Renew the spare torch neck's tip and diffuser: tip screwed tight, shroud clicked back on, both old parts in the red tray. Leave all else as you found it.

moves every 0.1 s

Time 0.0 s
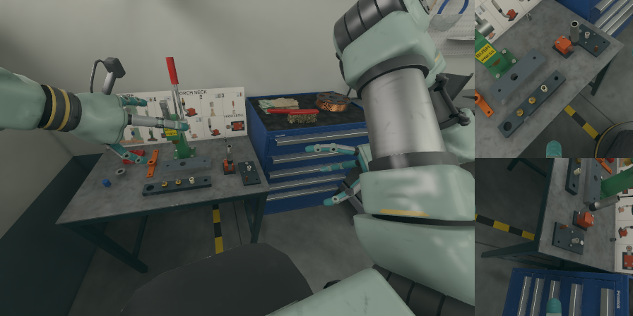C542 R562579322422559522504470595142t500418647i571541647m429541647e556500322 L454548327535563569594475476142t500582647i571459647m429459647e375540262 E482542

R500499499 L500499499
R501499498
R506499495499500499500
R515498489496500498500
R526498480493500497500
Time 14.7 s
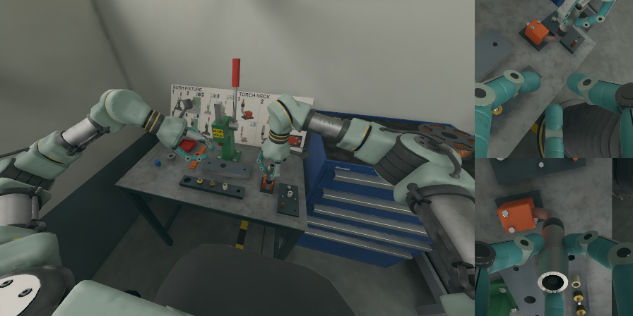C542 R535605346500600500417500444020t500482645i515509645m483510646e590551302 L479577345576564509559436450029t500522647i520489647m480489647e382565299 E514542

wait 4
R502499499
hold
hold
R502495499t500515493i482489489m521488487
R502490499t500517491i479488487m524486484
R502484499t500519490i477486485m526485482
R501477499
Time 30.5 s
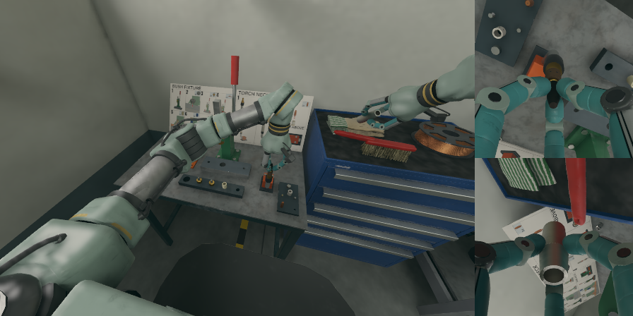C542 R616561370493571570416533457020t500483645i515509645m484510645e634547265 L533598347500600500428500431009t500512647i511494647m489494646e468562331 E514542

Lt500503499i503499499m498498499
Li502499500m498498500
Lt500502500i502499500
Li502499500
L499499499500502500500t500502500i501499500
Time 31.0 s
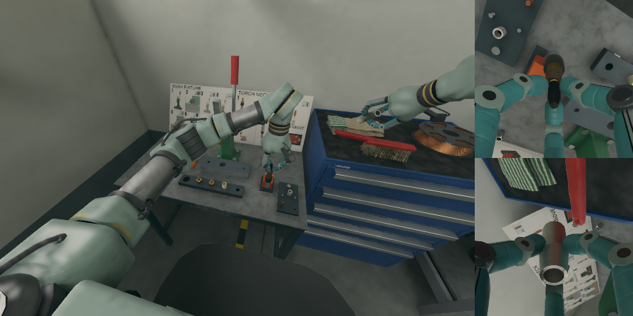C542 R616561370493571570416533457020t500483645i515509645m484510645e633547265 L533598347500600500428500431015t500515646i514493646m486492646e468562331 E514542

L499499499500522500500t500501500i501499500e497488501
L499499499501545500500
L498498499501563499500
L498498498500571499500
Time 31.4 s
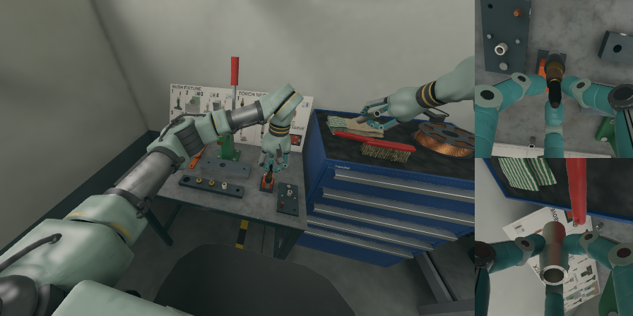C542 R616562370493571570416533457020t500483645i515509645m484510645e634548265 L533599347500600500406500466017t500516646i515492646m486492646e466558332 E514542

L498498499500573499500
L499498499500573500500
L499499499500573500500
L499498499500573499500
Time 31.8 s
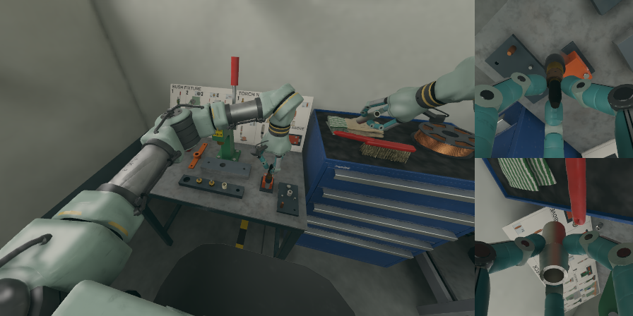C542 R616562370493571570416533457020t500483645i515509645m484510645e634548265 L533599347500600500413500550017t500516646i515492646m486492646e465551332 E514542

L498498499500573499500
L498498499500573499500
L498499499501573499500
L499499499501574499500
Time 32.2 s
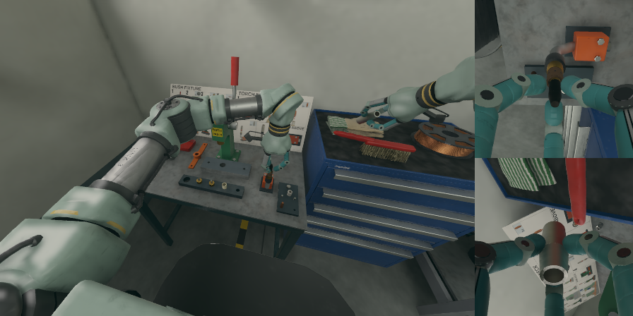C542 R616562370493571570416533457020t500483645i515509645m484510645e634548265 L533599347500600500482500598017t500516646i515492646m486492646e464545332 E514542

L499498499501574499500
L499498499501574500500
L499498499500573500500
L498499499500573500500e502491498
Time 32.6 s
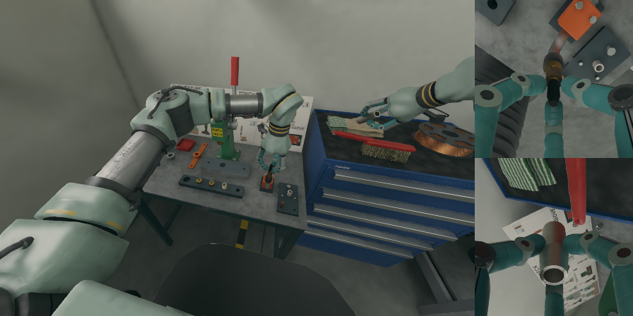C542 R616562370493571570416533457020t500483645i515509645m484510645e634548265 L533599347500600500564500577017t500516646i515492646m486492646e464539332 E514542

L498499499500573499500
Ri476486483 L498499499500573499500
L499498499501573499500
L499498499501574499500
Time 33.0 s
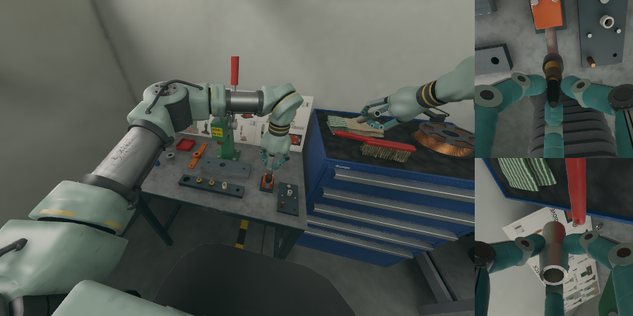C542 R616562370493571570416533457020t500483645i515509645m484510645e634548265 L533599347500600500600500501017t500516646i515492646m486492646e464536331 E514542

L499498499501574499500
L498499499500574500500
L498499499500573500500
L499498499500573500500e505498499
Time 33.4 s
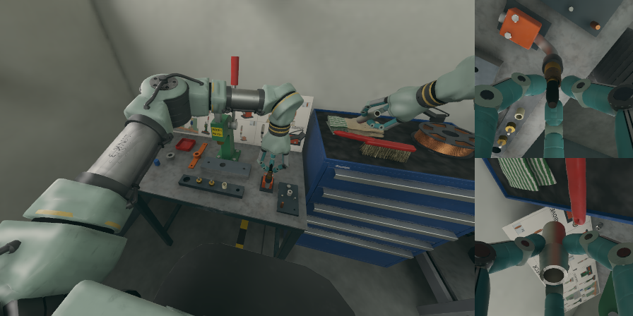C542 R616561370493571570416533457020t500483645i515509645m484510645e634548265 L533599347500600500565500424017t500516646i515492646m486492646e465532331 E514542

L499498499500573499500
L499499499500574499500
L498499499501574499500
L498499499501571500500t500498500i497501500m502501500
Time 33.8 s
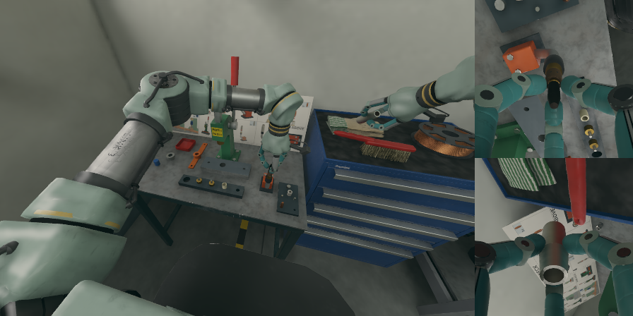C542 R616562370493571570416533457020t500483645i515509645m484510645e634548265 L533599347500600500483500401017t500516646i515492646m486492646e465531330 E514542

L499498498501551500500t500496500i496502500m503502500
L499499499500528500500i496502500
Lt500496500i496502500m504502500
Lt500496500i496502500m500499500
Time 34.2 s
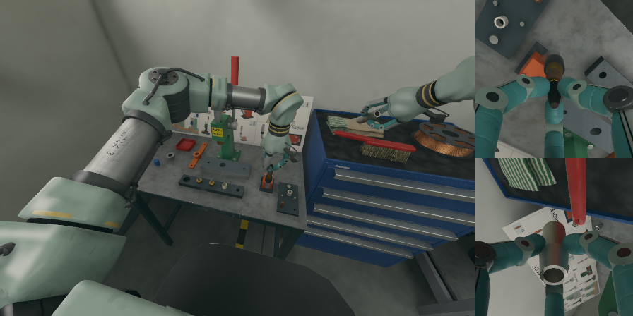C542 R616562370493571570416533457020t500483645i515509645m484510645e634548265 L533599347500600500441500419010t500513646i511494647m488493647e465529330 E514542

Lt500501500i496503500m499499500
Lt500497498i496503497m505503497
Lt500494496i491505494m511506494
L498499499500497500500t500492496i491505494
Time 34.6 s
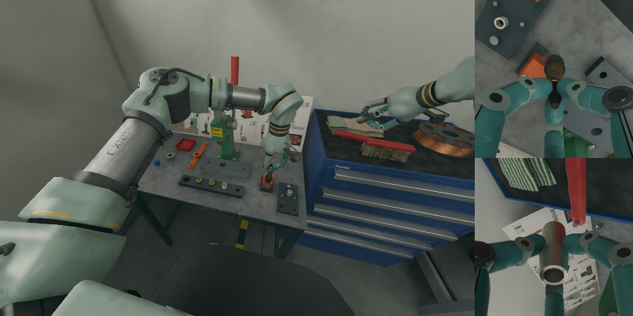C542 R616562370493571570416533457020t500483645i515509645m484510645e633548265 L533599347500600500441500419008t500512646i509495646m489494646e465529330 E514542

L498498499500478500500m509505496
L498498499500455500500
L498498499500437500500
L498498498500430500500i490505494m509507495
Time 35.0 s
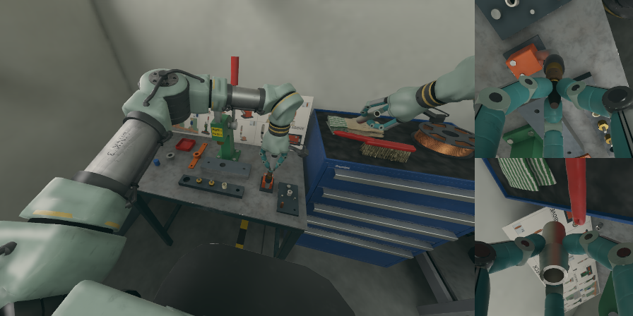C542 R616562370493571570416533457020t500483645i515509645m484510645e633548265 L533599347500600500489500401007t500512646i510495646m490493646e465530330 E514542

L498498498500428500500t500492496i489506493m510508494
L499498498500427500500t500491495i487507492m511509493
L499498498499427500500t500490495e501511502
L499498498499427500500
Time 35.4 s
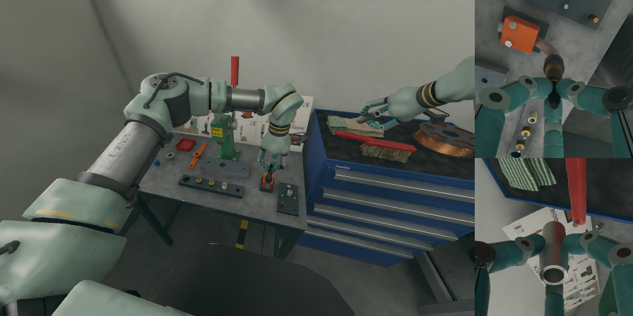C542 R616562370493571570416533457020t500483645i515509645m484510645e634548265 L533599347500600500568500427007t500511645i510495646m490493646e464532330 E514542

L498498498499427500500
L499498498500427500500t500491496
L499498498500428500500e501513502
L499498497500428500500
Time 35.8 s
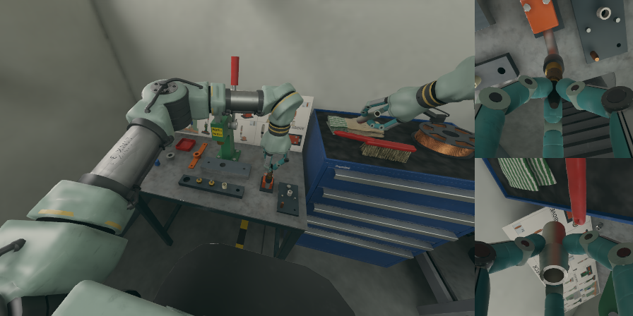C542 R616562370493571570416533457020t500483645i515509645m484510645e634548265 L533599347500600500600500504007t500511646i510495646m490493646e464535331 E514542

L499498498499427500500
L499498498499427500500
L499498498499427500500
L500498498500428501500
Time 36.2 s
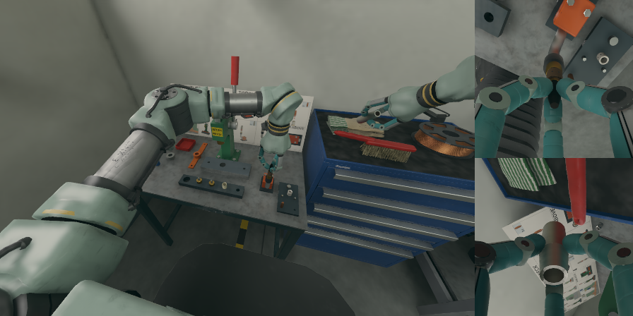C542 R616561370493571570416533457020t500483645i515509645m484510645e634548265 L533598347501600500561500579007t500511646i510496646m490493646e464539332 E514542

L500498498500428501500i486506492m510510493e504516501
L500498498500427500500
L500498498500427500500
L500498498500427500500
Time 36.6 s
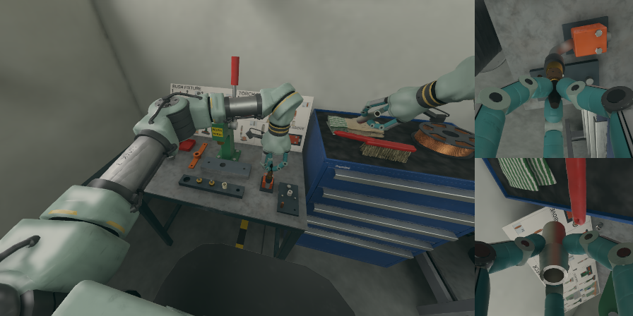C542 R616562370493571570416533457020t500483645i515509645m484510645e634548265 L533599347500600500480500598007t500512646i510496646m490494646e464544332 E514542

L500498498499428500500
L500498499499428500500
L499498499500427500500
L499498499500427500500
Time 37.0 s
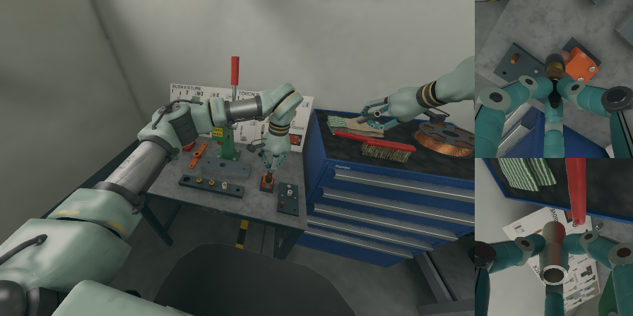C542 R616562370493571570416533457020t500483645i515509645m484510645e634548265 L533598347500600500413500549007t500512646i509496646m490494646e464549333 E514542

Re498500503 L499498499500427500500e506519499
L499498499499430500500
L499498499499449500500
L499499499500472500500
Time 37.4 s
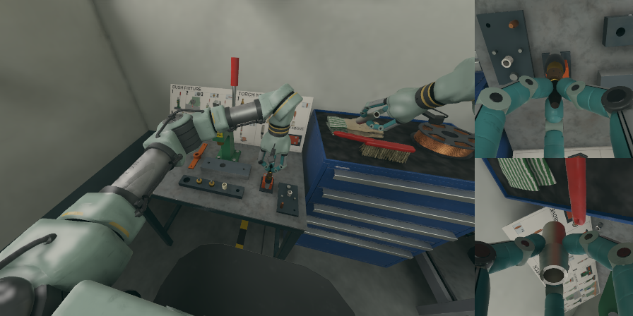C542 R616562370493571570416533457020t500483645i515509645m484510645e634548265 L533599347501600500403500477007t500512646i509496646m490494646e465555332 E514542

Lt501490494i488506492
Lt501493496i492504495m506507496
L498498499
Lt501493497
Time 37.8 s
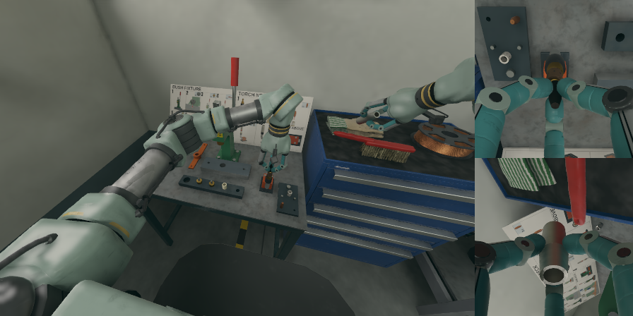C542 R616562370493571570416533457020t500483645i515509645m484510645e634548265 L533599347500600500404500473007t500512646i509495646m489494646e466555332 E514542

Lt501493497
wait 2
L497498499
hold
Lt501492496i490505495m508509495
Rt499518491i475486483m524486485 Lt501491495i489507493m509510493
Lt501490495i488507493m511510493
Lt500494497i493504496m506506496
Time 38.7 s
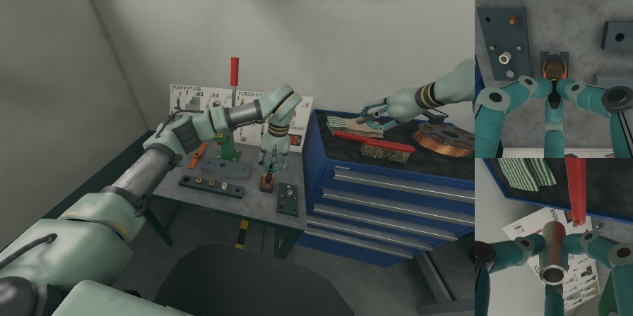C542 R616562370493571570416533457020t500482645i515509645m484510645e633548265 L533599347501600500404501473007t500511646i509495646m489494646e465555332 E514542

Lt500499500i499500500m501501500
Lt500502500i501499500m499499500
Lt500503500i502499500m497499500
Lt500503500i502499500
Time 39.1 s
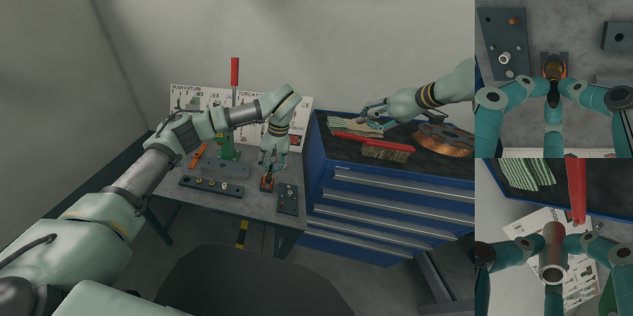C542 R616562370493571570416533457020t500482645i515509645m484509645e634548265 L533599347501600500404501473012t500514646i511493647m487492647e465555332 E514542

Li502499499
hold
hold
L499498499500511500500t500501500i502499500m499499500
L499498499500533500500i502499501
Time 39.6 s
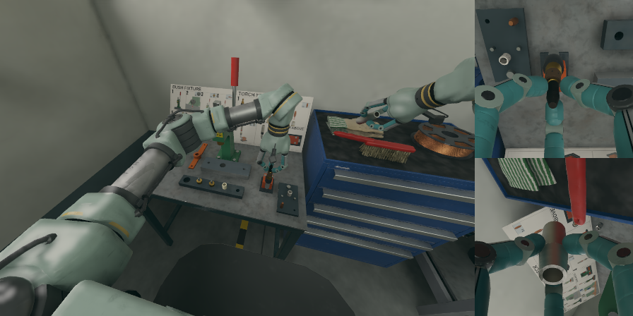C542 R616562370493571570416533457020t500482645i515509645m484509645e634548265 L533599347500600500403500475015t500515646i513492646m486492646e465555332 E514542

L499498499500555500500t500501500
L499499499500568500500
L499499499501572499500
L499499499500573499500
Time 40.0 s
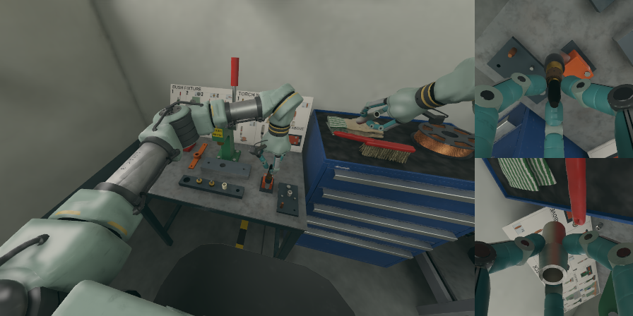C542 R616562370493571570416533457020t500482645i515509645m484509645e634548265 L533599347500600500411500545017t500516646i515492647m485492646e465550333 E514542

L498498499500573499500e499488499
L498498499500572500500
L498499499501572499500
L499497499501573499500
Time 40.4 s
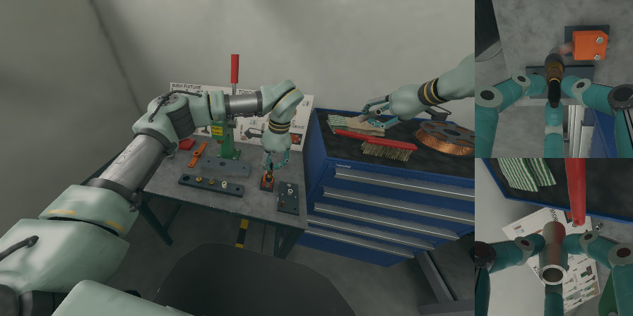C542 R616560370493571570416533457020t500482645i515509645m484509645e633547265 L533597347500600500476500597018t500516646i515492647m485492646e464543332 E514542

L499498498500573499500
L499499498500573500500
L499499499500573500500
L499499499501573499500
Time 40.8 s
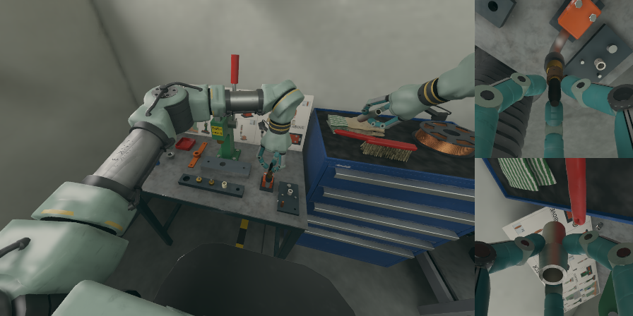C542 R616560370493571570416533457020t500482645i515509645m484509645e633547265 L533597347500600500567500574018t500516646i515492647m485492646e464538332 E514542

L499498499501573499500
L498499499500572499500
L498498499500572500500
L498499499500573499500e503495500
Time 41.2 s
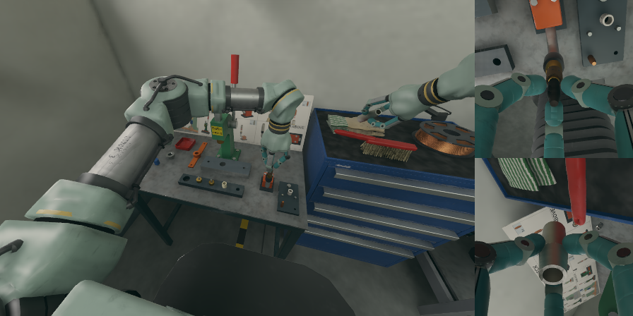C542 R616560370493571570416533457020t500482645i515509645m484509645e633547265 L533597347500600500600500498018t500516646i515492647m485492646e464534331 E514542

L499498499501573499500
L498499499501573499500
L498499499501573499500
L499499499500573500500
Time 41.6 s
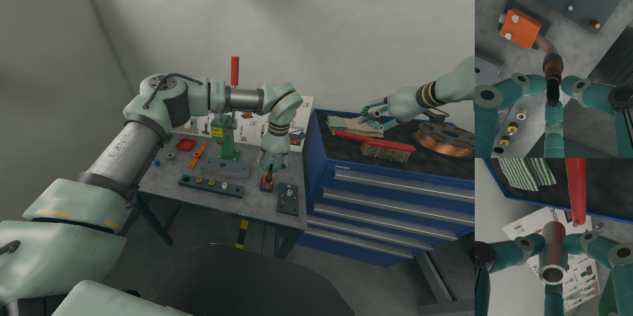C542 R616562370493571570416533457020t500482645i515509645m484509645e634548265 L533598347501600500563500422018t500516646i515492647m485492646e464532331 E514542

L499498499500573500500
L499499499500573500500
L498498499500573499500
L498499499500573499500
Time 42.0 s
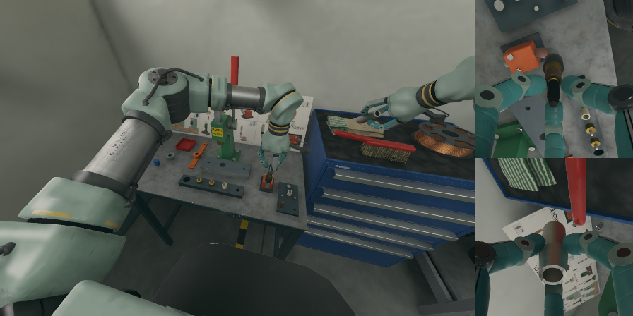C542 R616562370493571570416533457020t500482645i515509645m484509645e633548265 L533598347500600500481500402018t500516646i515492647m485492646e465529330 E514542

L498499499501562499500t500496500i496502500m504502500
L499499499501539500500
Lt500496500i495503500m504502500
Lt500496500i495503500m504503500
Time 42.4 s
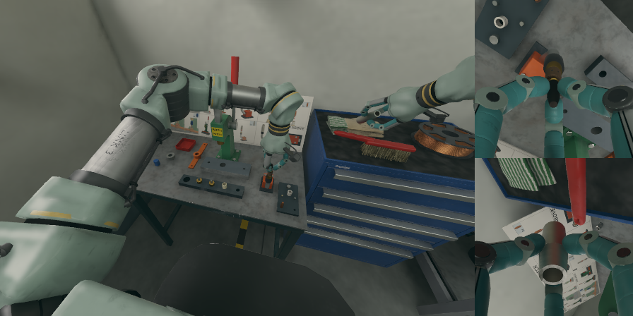C542 R616562370493571570416533457020t500482645i515509645m484509645e634548265 L533598347500600500441500420010t500513646i511493647m488493647e465528329 E514542

Lt500499500i499501499m501500499
Lt500497498i495503497m506503497
Lt500493495i490506493m511506493
Lt500490494i486508491m514508491
L498498499500489500500m513507492
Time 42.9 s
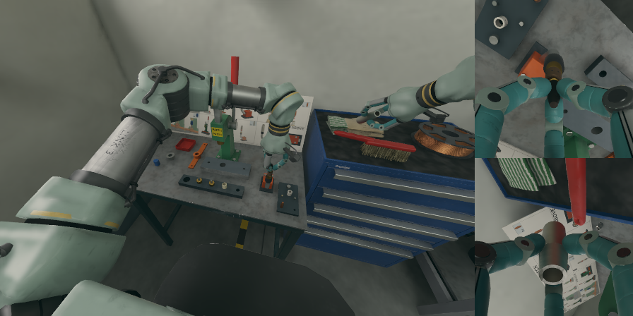C542 R616562370493571570416533457020t500482645i515509645m484509645e633548265 L533598347500600500441500420008t500512646i510494646m490494646e465528329 E514542

L498498498500467500500t500491496e501508502
Rt499519490i476486483m525488485 L498498498500445500500m512507493
L498498498500433500500
L498498499499429500500
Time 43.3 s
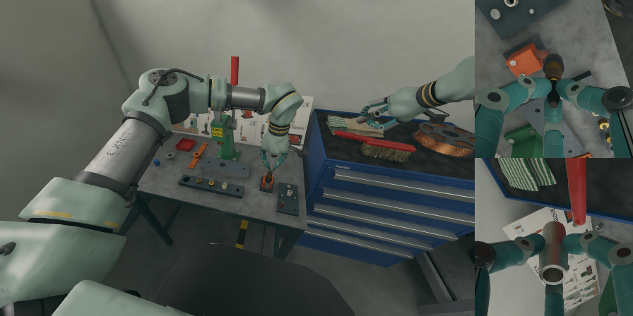C542 R616562370493571570416533457020t500482645i515509645m484510645e633548265 L533598347500600500488500401007t500511646i510495646m490494646e465530330 E514542

L498497499500427500500
L498498499500427500500
L498498498500427500500
L498498498500427500500
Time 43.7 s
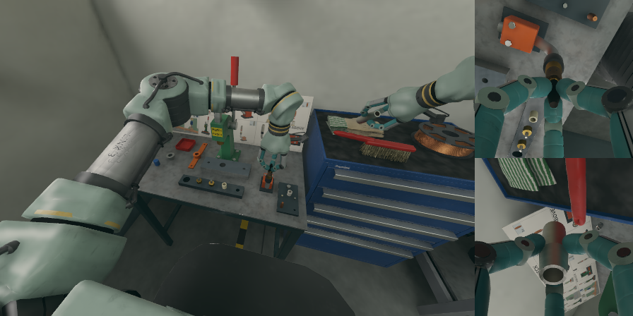C542 R616562370493571570416533457020t500482645i515509645m484510645e633548265 L533598347500600500567500426007t500511646i510495646m490494646e464532330 E514542

L498498498500427500500e501511502
L498498499500427500500
L498498498500427500500i486506492m511509493
L498498498499427500500
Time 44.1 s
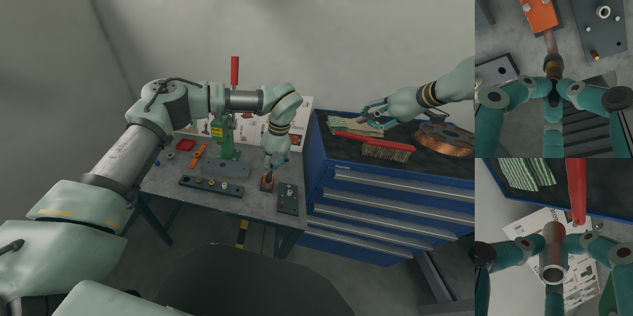C542 R616562370493571570416533457020t500482645i515509645m484510645e633548265 L533598347500600500600500503007t500512646i510495646m491494646e463535331 E514542

L499498498499427500500
L499498499499427500500e504515502
L499498498500428501500
L498498498500428501500
